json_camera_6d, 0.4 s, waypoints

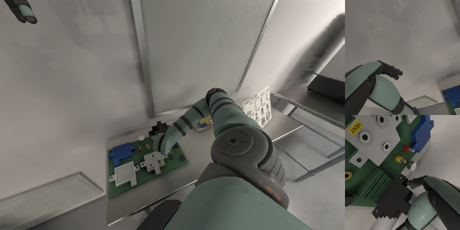R -46 131 676, 44 -5 90, -89 9 44, 81, tips 13 -26 94, 18 104 96, 4 105 95. L -257 -176 203, 0 75 66, 72 46 -52, 81, tips 13 10 103, 18 -89 104, 3 -90 105. Base. Head -46 41. Camera 691, 0 -75 -66
{"right": {"position": [-0.046, 0.131, 0.676], "rotation": [0.103, 0.995, 0.002, -0.893, 0.092, 0.440], "gripper": 0.081, "thumb": [0.013, -0.026, 0.094], "index": [0.018, 0.104, 0.096], "middle": [0.004, 0.105, 0.095]}, "left": {"position": [-0.257, -0.176, 0.203], "rotation": [0.697, -0.474, 0.538, 0.717, 0.460, -0.523], "gripper": 0.081, "thumb": [0.013, 0.010, 0.103], "index": [0.018, -0.089, 0.104], "middle": [0.003, -0.090, 0.105]}, "base": [0.000, 0.000, 0.000], "head": [-0.798, 0.721]}

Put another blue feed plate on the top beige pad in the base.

{"right": {"position": [-0.139, 0.151, 0.665], "rotation": [-0.367, 0.921, -0.130, -0.857, -0.281, 0.432], "gripper": 0.081, "thumb": [0.013, -0.027, 0.094], "index": [0.018, 0.106, 0.093], "middle": [0.004, 0.106, 0.095]}, "left": {"position": [-0.257, -0.176, 0.203], "rotation": [0.697, -0.474, 0.538, 0.717, 0.461, -0.523], "gripper": 0.081, "thumb": [0.013, 0.010, 0.103], "index": [0.018, -0.089, 0.104], "middle": [0.003, -0.090, 0.105]}, "base": [0.000, 0.000, 0.000], "head": [-0.798, 0.721]}
